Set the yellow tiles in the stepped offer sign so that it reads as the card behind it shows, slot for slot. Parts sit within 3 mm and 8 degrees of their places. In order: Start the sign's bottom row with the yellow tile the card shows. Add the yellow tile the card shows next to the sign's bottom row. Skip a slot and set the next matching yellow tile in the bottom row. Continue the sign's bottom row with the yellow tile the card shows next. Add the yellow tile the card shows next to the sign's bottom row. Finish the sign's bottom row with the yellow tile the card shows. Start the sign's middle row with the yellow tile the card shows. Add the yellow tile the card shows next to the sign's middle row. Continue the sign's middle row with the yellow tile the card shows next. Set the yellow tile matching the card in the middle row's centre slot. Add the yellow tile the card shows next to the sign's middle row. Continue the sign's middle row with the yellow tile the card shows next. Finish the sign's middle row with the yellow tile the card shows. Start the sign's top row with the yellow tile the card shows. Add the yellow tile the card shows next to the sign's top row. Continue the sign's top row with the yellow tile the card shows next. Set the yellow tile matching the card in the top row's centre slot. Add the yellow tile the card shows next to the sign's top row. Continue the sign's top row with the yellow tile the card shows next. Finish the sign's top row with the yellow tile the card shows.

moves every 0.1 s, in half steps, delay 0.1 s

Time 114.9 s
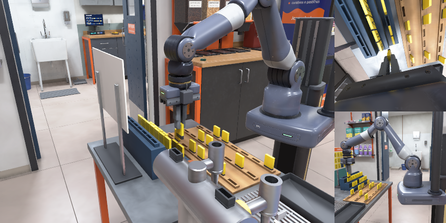C521 R510581433500600501587500549007e573485476

R420490490
R441502490
R466510494
R488512497
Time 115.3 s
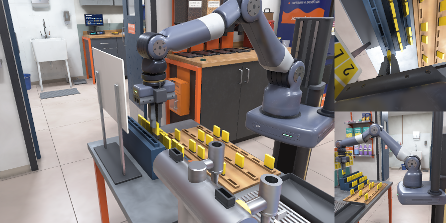C521 R491579430499600501587500548007e562496472

R498506500
hold
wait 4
R504496501
hold
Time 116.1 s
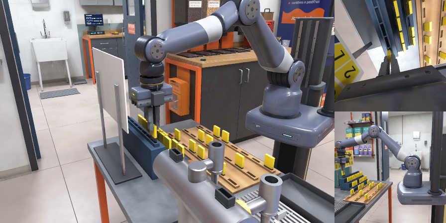C521 R490580430499600501587500548007e560498472

hold
R501500502
hold
hold
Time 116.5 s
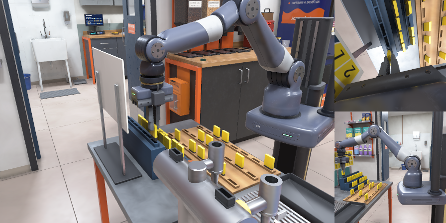C521 R491580430499600501587500548007e561498472

R501502502
R499506504
R499510504
R501512502
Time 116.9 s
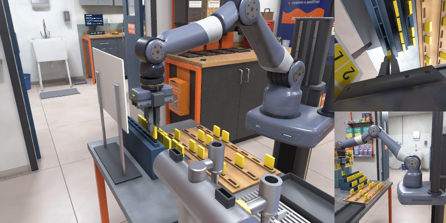C521 R490581430499600501587500548007e560498472

R501514502
R501514502
R502508500
R502502500
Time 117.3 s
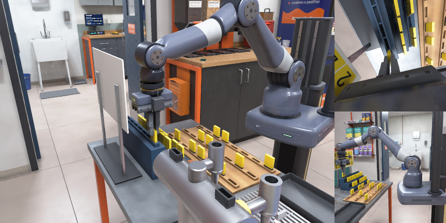C521 R490584430499600501587500548007e560499471

hold
hold
R502502500500500500513
hold
hold
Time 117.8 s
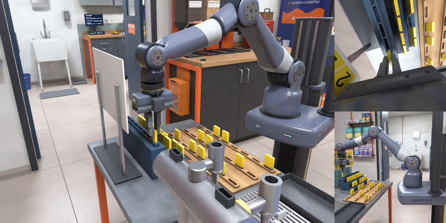C521 R491585430499600501587500548016e560499471

hold
R501484502
R500462502
R514446501
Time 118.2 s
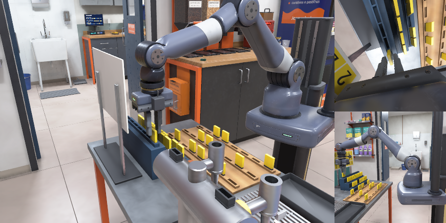C521 R491584430499600501587500548020e560499471

R541442501
R567462501
R588498502
R600524501
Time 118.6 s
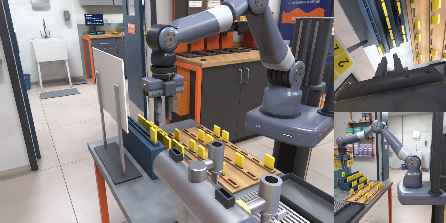C521 R501574430499600501587501548020e567490474

R602530501
R602530501
R602532503
R602532503
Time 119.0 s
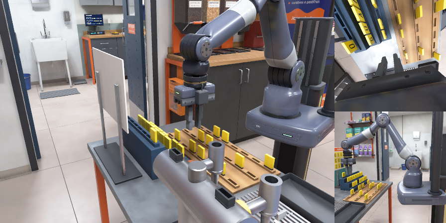C521 R520580430498600501587501549020e580481476

R600530501
R598530500
R602532503
R602532503
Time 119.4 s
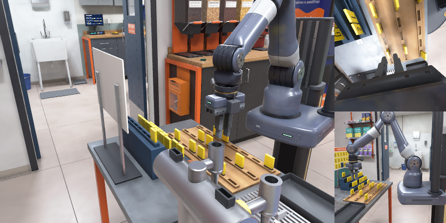C521 R545588430498600501587501549020e590476477

R600532501
R596532502
R596532502
R586528502
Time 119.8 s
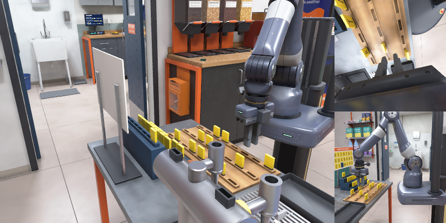C521 R567596429498600501587501549020e598474476

R567524501
R545520502
R524514502
R510508502
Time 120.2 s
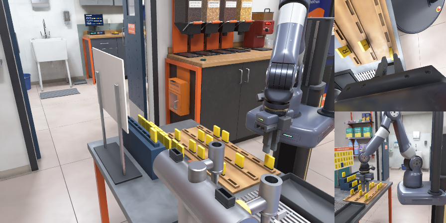C521 R580601429499600501587501549020e603473474

R504504501500500498500
hold
hold
hold
hold
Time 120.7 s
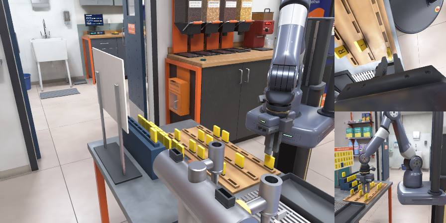C521 R581602429499600501587500549020e603474472

R498498501
hold
R498500501
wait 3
R500516502
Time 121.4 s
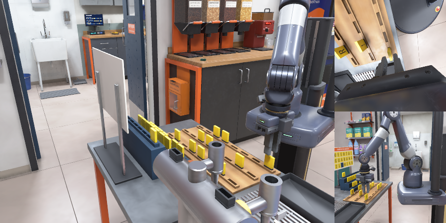C521 R581602429499600501587500549020e603474472

R500534500
R500534500
R500522502
hold
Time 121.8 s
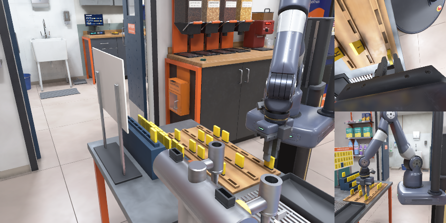C521 R581608429500600501587500549020e601477468

R500502502
hold
hold
R501498502500500500480
hold
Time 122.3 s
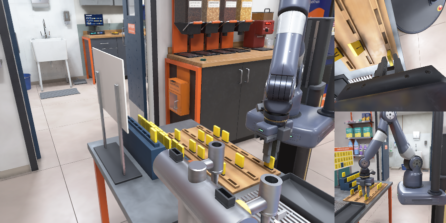C521 R581609429499600501587500549020e600477467

R500500502
hold
hold
hold
R498476501
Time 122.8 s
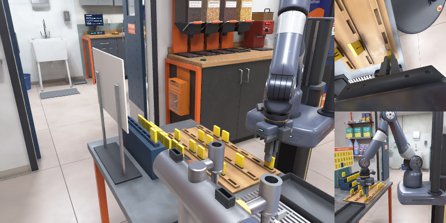C521 R581609429499600501587500549007e600477467

R491454502
R464444504498500500500
R433446507
R411448510
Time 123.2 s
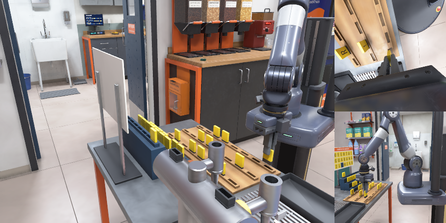C521 R577601429499600500587500549007e601474473

R407452511
R405454511
R403456510
R403456510
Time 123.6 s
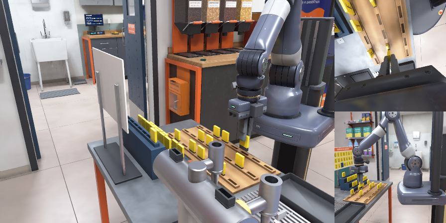C521 R558590432500600500587500549007e596473479

R405454511
R407454511
R405454511
R405456511
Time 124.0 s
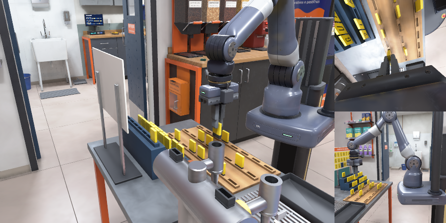C521 R536580434500600501587500549007e589475481

R407456511
R405454511
R406454509
R403454510
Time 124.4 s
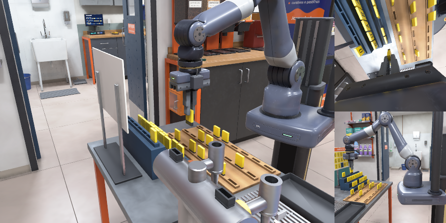C521 R515570437500600501587500549007e580479480

R405458511500500502500
R407474509
R412496508
R442540503501500502500
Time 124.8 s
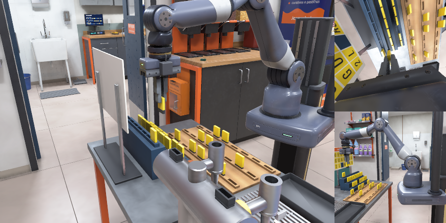C521 R497561439500600501587500549007e567488479

R476576496
R497580495
R500560498
R502536499
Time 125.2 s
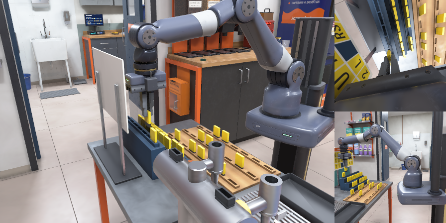C521 R486574438499600502587500549007e559496476

R502520499
R502508500
hold
hold
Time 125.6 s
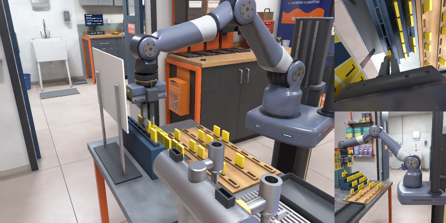C521 R486580438499600502587500549007e558498475

hold
hold
hold
R503498503
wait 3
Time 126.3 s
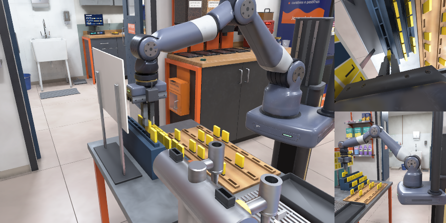C521 R486580438499600502587500549007e559497475

R502502500
R502506500
R502510500
R501512502
R501516502
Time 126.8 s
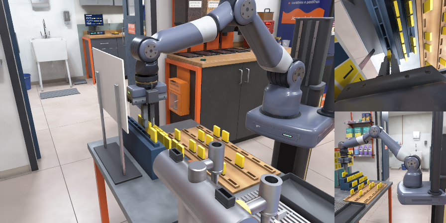C521 R486581438499600502587500549007e558498475

R501516502
R501508502
hold
hold
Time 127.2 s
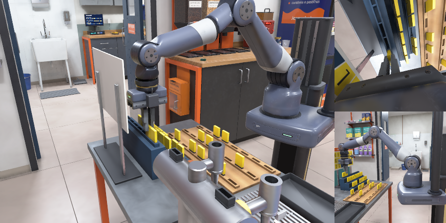C521 R486584438499600501587501549007e558499475

R502502500500500500513
hold
hold
hold
